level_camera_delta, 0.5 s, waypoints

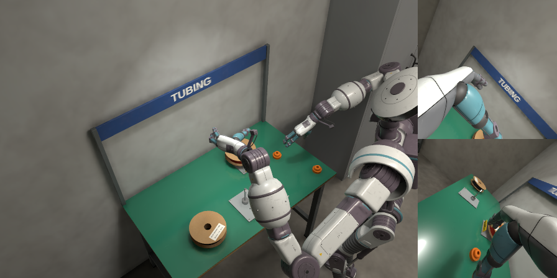R 421 1552 1517, -26 95 16, -86 -15 -48, 119, tips 21 -14 152, 32 129 154, 7 130 154. L 22 1060 1106, 15 33 93, 99 -10 -12, 119, tips 21 14 152, 33 -129 154, 9 -130 154. Base. Camera 1746, -5 70 71, 100 7 0

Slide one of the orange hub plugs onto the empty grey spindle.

R513511491500494497490t500508501i502489501m502492500 L499520490502495494489t500492501i501511501m500508500 B500500500
